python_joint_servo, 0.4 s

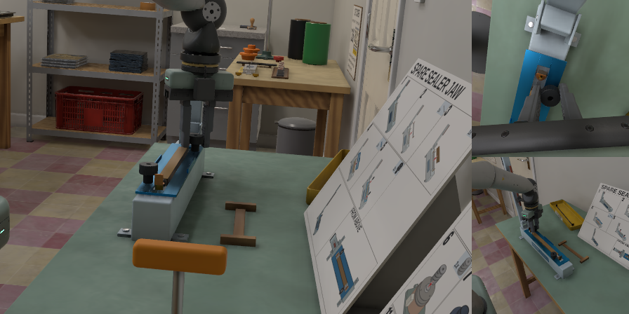R joints 6 17 30 106 -10 61 -84, 475 154 85, 0 0 -100, 92 38 0, 25. Torso joints 369. Base. Camera 624 -1091 360, -6 97 -23, 99 8 7
arm.servo_j([0.105, 0.292, 0.531, 1.842, -0.168, 1.057, -1.471])
arm.gripper.move(0.025)
torso.move(0.369)
base.move(0.000, 0.000, 0.000)

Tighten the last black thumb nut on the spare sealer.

arm.servo_j([0.043, 0.284, 0.453, 1.847, -0.137, 1.044, -1.041])
arm.gripper.move(0.000)
